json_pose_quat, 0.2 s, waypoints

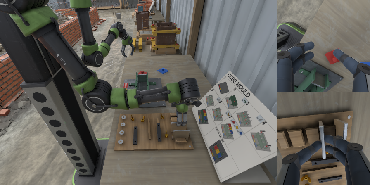R 552 -167 938, 1 -11 -99, 0 -99 11, 4, tips 0 -12 145, 12 9 146, -12 8 146. L 254 528 1013, 0 0 -100, 87 50 0, 39, tips 0 29 145, 12 -27 147, -12 -28 147. Base. Camera 390 -656 1500, -5 80 -60, 100 2 -6
{"right": {"position": [0.552, -0.167, 0.938], "rotation": [0.054, 0.999, 0.003, 0.004], "gripper": 0.004, "thumb": [0.000, -0.012, 0.145], "index": [0.012, 0.009, 0.146], "middle": [-0.012, 0.008, 0.146]}, "left": {"position": [0.254, 0.528, 1.013], "rotation": [0.001, 0.500, 0.866, -0.001], "gripper": 0.039, "thumb": [0.000, 0.029, 0.145], "index": [0.012, -0.027, 0.147], "middle": [-0.012, -0.028, 0.147]}, "base": [0.000, 0.000, 0.000]}

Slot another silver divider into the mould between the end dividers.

{"right": {"position": [0.552, -0.168, 0.969], "rotation": [0.055, 0.999, 0.002, 0.001], "gripper": 0.000, "thumb": [0.000, 0.018, 0.127], "index": [0.012, -0.015, 0.134], "middle": [-0.012, -0.013, 0.134]}, "left": {"rotation": [0.004, 0.501, 0.866, -0.001], "middle": [-0.012, -0.027, 0.147]}}
